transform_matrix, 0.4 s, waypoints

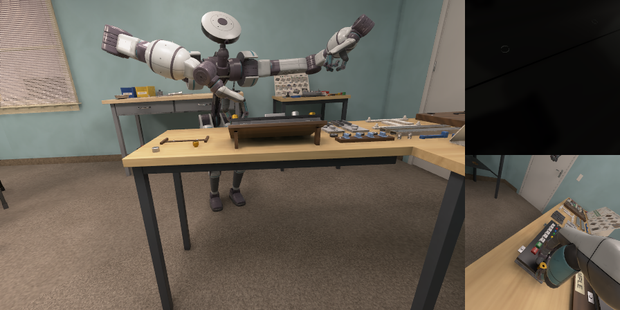R 639 -92 811, 1 4 -100, 17 99 4, 9, tips 22 43 152, 34 72 154, 9 73 154. L 521 570 1018, -1 0 -100, 33 94 0, 4, tips 25 -41 134, 26 -75 135, 9 -54 93. Base. Camera 1579 -406 969, -91 28 -31, 31 95 -5
right matrix: -0.986 0.167 0.008 0.639 0.167 0.985 0.038 -0.092 -0.001 0.039 -0.999 0.811; gripper: 0.009; thumb: 0.022 0.043 0.152; index: 0.034 0.072 0.154; middle: 0.009 0.073 0.154
left matrix: -0.945 0.328 -0.008 0.521 0.328 0.945 0.003 0.570 0.008 0.000 -1.000 1.018; gripper: 0.004; thumb: 0.025 -0.041 0.134; index: 0.026 -0.075 0.135; middle: 0.009 -0.054 0.093
base: 0.000 0.000 0.000

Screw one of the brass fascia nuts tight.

right gripper: 0.010; thumb: 0.022 0.042 0.152; index: 0.034 0.073 0.154; middle: 0.009 0.074 0.154
left matrix: -0.945 0.328 -0.008 0.521 0.328 0.945 0.003 0.570 0.009 0.001 -1.000 1.018; thumb: 0.025 -0.040 0.134; middle: 0.009 -0.055 0.092
